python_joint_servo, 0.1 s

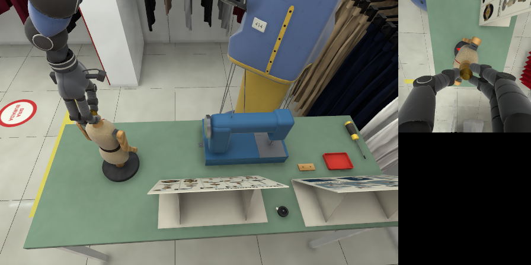R joints 125 27 -123 76 -84 32 96, 897 -272 361, 0 -1 -100, 81 58 -1, 16, tips 0 -20 176, 15 19 177, -15 19 177. Torso joints 629. Base. Camera 1094 238 904, -49 -30 -82, -55 83 3
arm.servo_j([2.175, 0.480, -2.138, 1.329, -1.464, 0.563, 1.675])
arm.gripper.move(0.016)
arm.move_thumb(0.000, -0.020, 0.176)
arm.move_index(0.015, 0.019, 0.177)
arm.move_middle(-0.015, 0.019, 0.177)
torso.move(0.629)
base.move(0.000, 0.000, 0.000)

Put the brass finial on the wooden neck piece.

arm.servo_j([2.176, 0.482, -2.131, 1.334, -1.465, 0.553, 2.091])
arm.gripper.move(0.002)
arm.move_thumb(0.000, -0.001, 0.168)
arm.move_index(0.015, 0.004, 0.171)
arm.move_middle(-0.015, 0.004, 0.171)
torso.move(0.627)
